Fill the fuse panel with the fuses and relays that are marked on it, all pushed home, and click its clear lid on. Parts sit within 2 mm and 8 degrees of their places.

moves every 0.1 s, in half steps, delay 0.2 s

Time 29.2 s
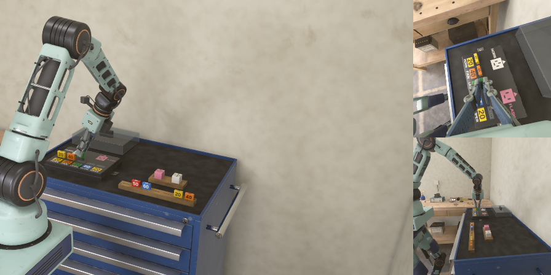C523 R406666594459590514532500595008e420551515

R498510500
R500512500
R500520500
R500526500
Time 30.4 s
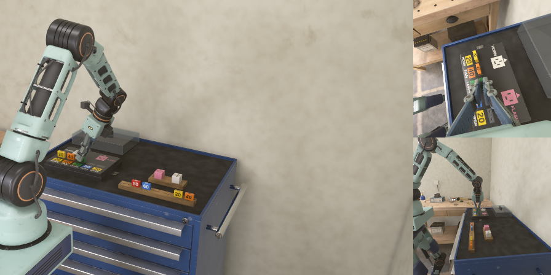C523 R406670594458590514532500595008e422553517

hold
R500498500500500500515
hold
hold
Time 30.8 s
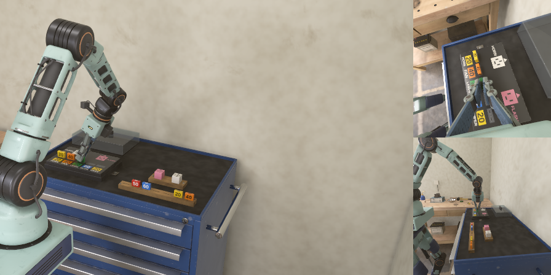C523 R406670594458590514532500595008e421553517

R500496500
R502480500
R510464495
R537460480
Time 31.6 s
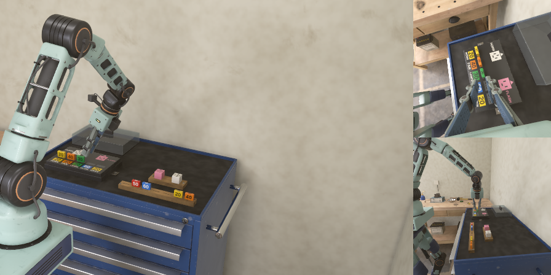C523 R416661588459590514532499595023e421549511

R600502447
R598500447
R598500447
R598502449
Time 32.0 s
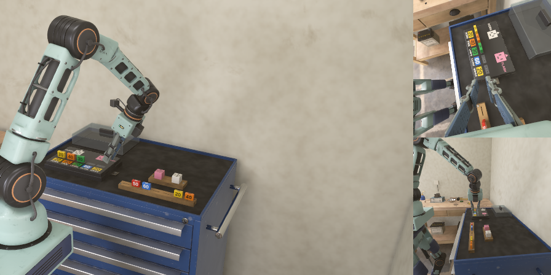C523 R436661577458590514532500595023e426549506

R596504448
R594508450
R585516454
R560524468
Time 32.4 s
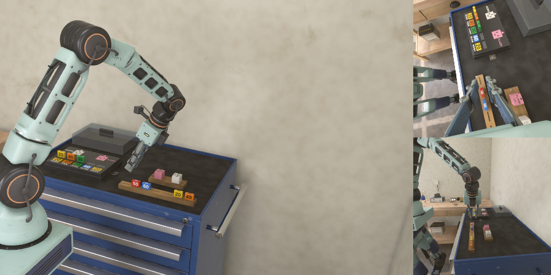C523 R457661565458589514532500595023e434551503

R531528484
R510518495
R502506498
hold
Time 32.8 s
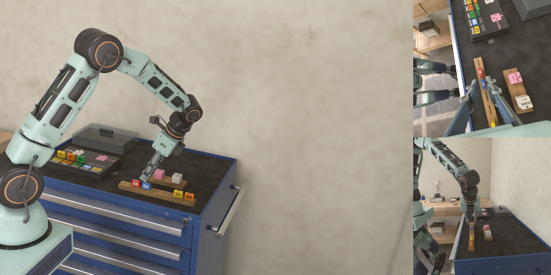C523 R468666559457589514532500595023e442554503

R500500500
hold
R500508500
R500518500
R500528500
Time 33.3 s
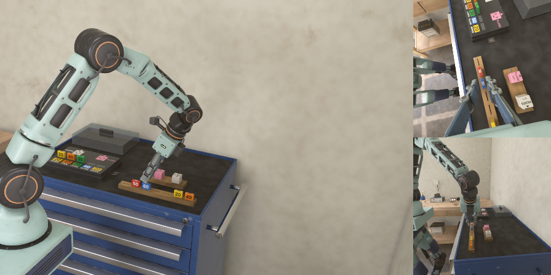C523 R468666559458590514532500595023e442555503

R500530500
R500524500500500498500
R498514500
R498506500
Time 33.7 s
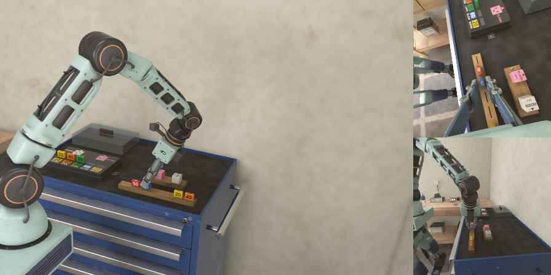C523 R468672559458590514532500595023e444556504

hold
hold
R500500500500500500477
hold
hold
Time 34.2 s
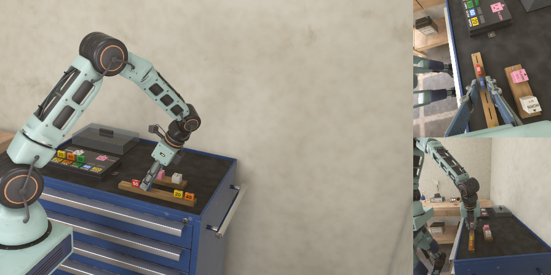C523 R468673559459590514532500595023e444557505

hold
hold
hold
hold
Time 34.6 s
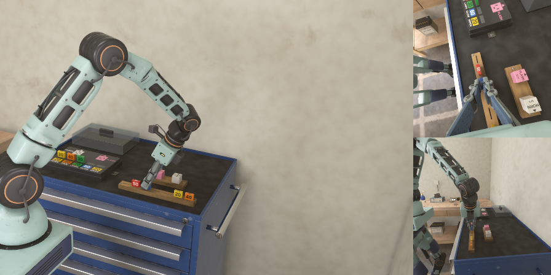C523 R468673559459590514532500595008e444557505

hold
R500490500
R500470500
R498444500
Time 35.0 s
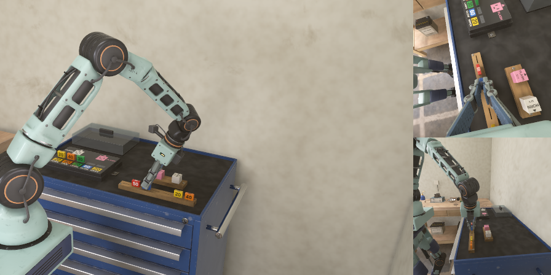C523 R468673559459590514532500595008e444557505

R496420502
R483420509
R467442518
R448468533
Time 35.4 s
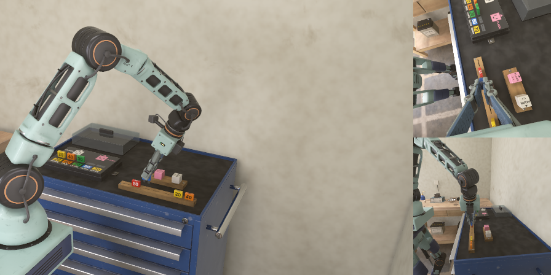C523 R468662559459590514532499595008e440553501

R429488543
R416498550500500502500
R410502550
R410500552
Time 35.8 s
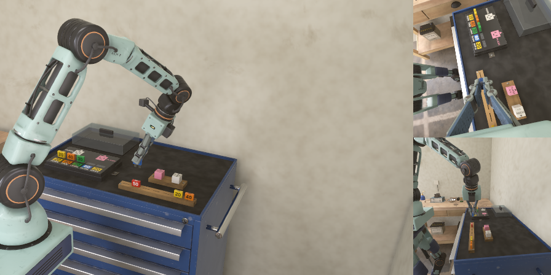C523 R457654566459590514532500595008e433549500

R412498552
R412500550
R412500550
R419500547
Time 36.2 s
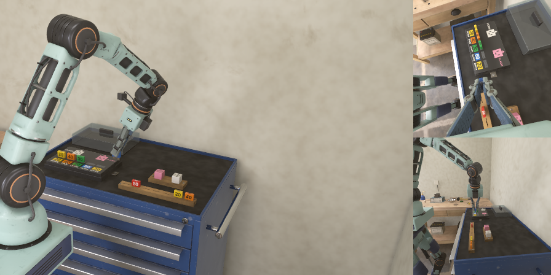C523 R438654577459590514532500595008e426548503

R429502541
R446520532
R464544522
R479556513e502516530
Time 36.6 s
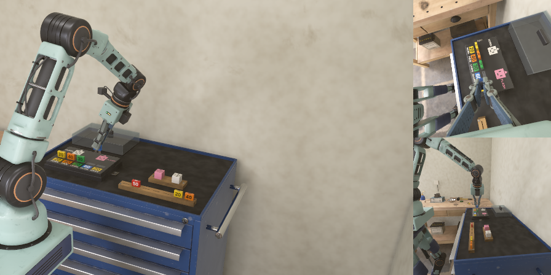C523 R421654587459590514531500595008e422548507

R492548505
R500528502
R500510498
hold
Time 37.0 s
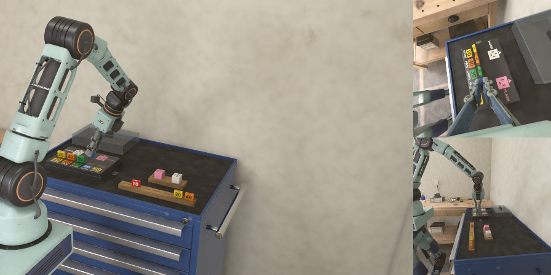C523 R415664591458590514531500595008e422551513

hold
hold
R500504500
R500508500
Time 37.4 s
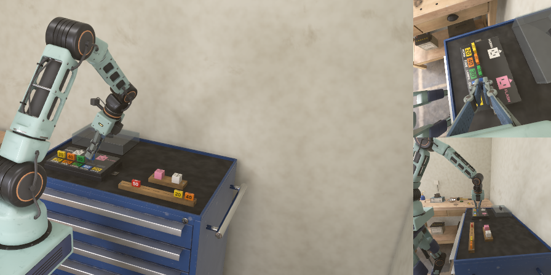C523 R415665590458590514532500595008e423551513

R500510500
R500512500
R500518500
R500526500
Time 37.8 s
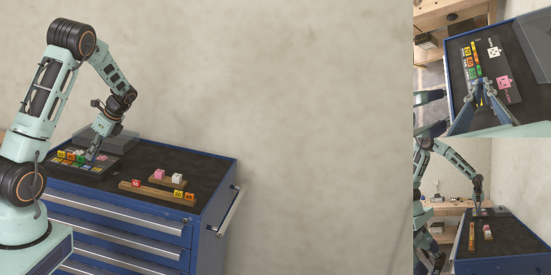C523 R415667591458590514532500595008e423552514

R500532500
R500534500
R500528500
R500526500
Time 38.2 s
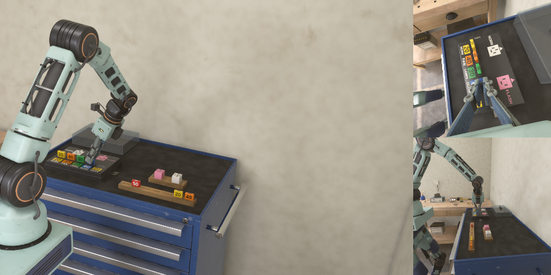C523 R415670590458590515532499595008e424553515

R500512500
R500500500
R500496500
hold
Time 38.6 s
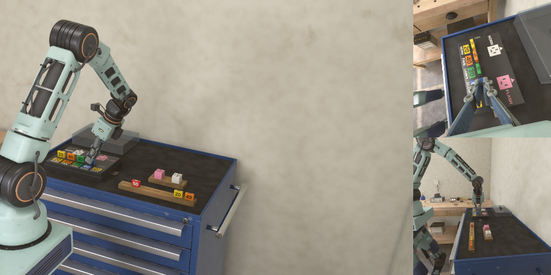C523 R415670590458590514531500595008e424553515

hold
R500498500500500500515
hold
hold
R502496500
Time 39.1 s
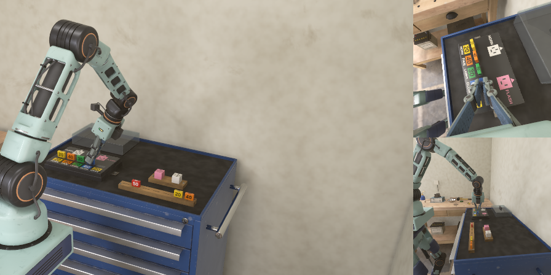C523 R415670591458590514531500595009e424553515

R504480500
R510464495
R535458482
R564464468
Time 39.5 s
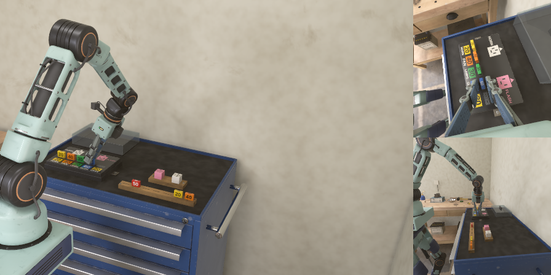C523 R416668591458590514531500595023e424552514

R591478456
R606492447
R610500445
R610502447500500502500
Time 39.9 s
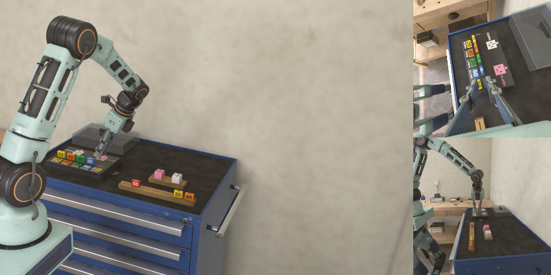C523 R428660584458590514532500595023e426550508

R610502447
R612502445
R608500445
R610502445
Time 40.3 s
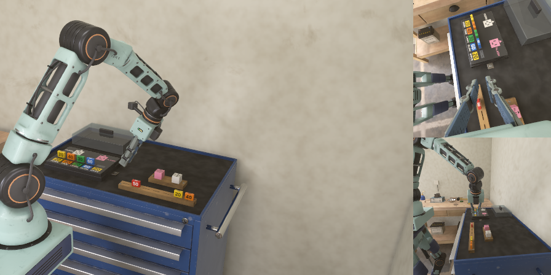C523 R452660572457589515532500595023e435552505

R610502447500500500500e546526497
R608502447
R600510451
R591520454500500500500
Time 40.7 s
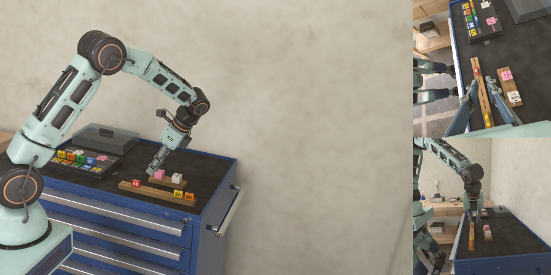C523 R476660560457589515532500595023e445556503

R562528470
R529530486
R506518496
hold
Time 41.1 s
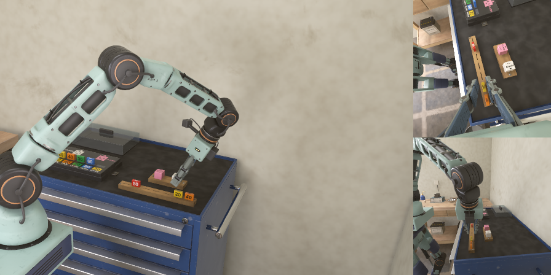C523 R494664551456589515532500595023e456564502

hold
hold
R500510500
R500520500
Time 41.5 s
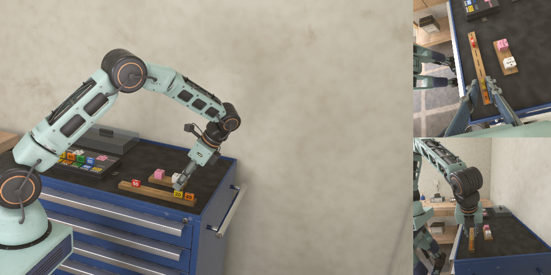C523 R495666550456589515532500595023e457565502

R500526500
R500528500
R500524500
R500514500500500500477
